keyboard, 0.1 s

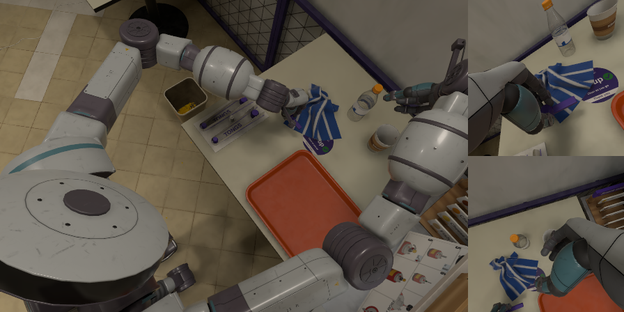R 507 775 452, -54 78 33, 82 57 -2, 46, tips 21 25 153, 34 91 155, 9 91 154. L 249 1023 537, 0 100 0, -77 0 -64, 13, tips 22 -39 153, 33 -73 155, 9 -73 154. Base. Camera 1884, 3 94 33, 100 -3 0

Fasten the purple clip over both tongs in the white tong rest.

R> x1 L> a2 x13
